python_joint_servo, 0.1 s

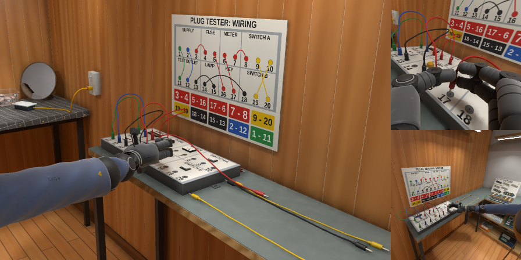R joints 7 30 -42 95 -4 6 108, 751 -3 101, 70 70 -10, 71 -69 15, 1, tips 0 -11 159, 15 13 159, -15 11 161. Torso joints 929. Base. Camera 244 -1148 546, 47 83 -30, 87 -49 1
arm.servo_j([0.129, 0.526, -0.727, 1.666, -0.070, 0.099, 1.878])
arm.gripper.move(0.001)
arm.move_thumb(0.000, -0.011, 0.159)
arm.move_index(0.015, 0.013, 0.159)
arm.move_middle(-0.015, 0.011, 0.161)
torso.move(0.929)
base.move(0.000, 0.000, 0.000)

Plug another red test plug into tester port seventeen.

arm.servo_j([0.130, 0.526, -0.733, 1.662, -0.062, 0.104, 1.852])
arm.gripper.move(0.000)
arm.move_thumb(0.000, -0.009, 0.158)
arm.move_middle(-0.015, 0.006, 0.159)
